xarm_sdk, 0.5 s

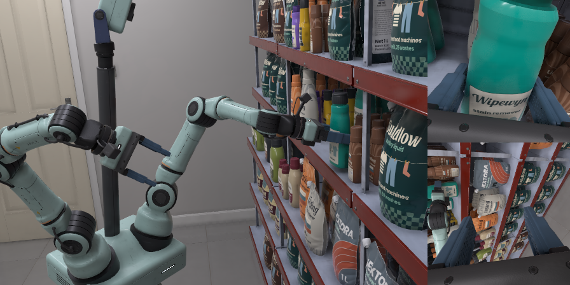R 301 -138 1231, 40 70 -59, -9 -61 -79, 66. L 497 408 1197, 71 66 -26, 68 -73 0, 79. Camera 1071 -774 1558, -65 71 -27, 75 66 -7
right.set_servo_cartesian([301.0, -138.3, 1230.6, -126.8, -10.3, -22.2])
right.set_gripper_position(597)
left.set_servo_cartesian([497.2, 407.8, 1196.7, 179.7, -75.1, 43.3])
left.set_gripper_position(712)

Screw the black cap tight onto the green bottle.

right.set_servo_cartesian([297.6, -132.6, 1232.8, -130.0, -10.8, -19.0])
left.set_servo_cartesian([444.5, 333.0, 1189.9, 182.6, -75.7, 38.0])
left.set_gripper_position(620)
